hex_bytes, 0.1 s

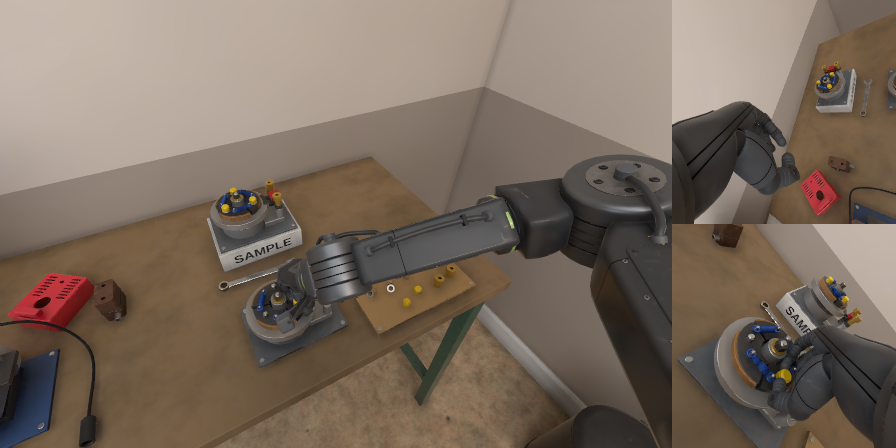R -67 471 303, 0 100 0, -63 0 78, 5, tips 15 26 90, 17 49 91, 6 37 53, -8 36 47, -18 35 43. L -442 174 271, 0 100 0, -28 0 -96, 4, tips 15 -27 91, 15 -51 91, 6 -36 63, -8 -34 55, -18 -33 50. Base. Camera 541, 0 68 73, 100 0 0

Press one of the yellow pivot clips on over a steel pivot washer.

7FA801805800800800FFF800800800800800800800800800800800800800800800800800800800800800F44800800800800800800800800800800800800800800800800800800
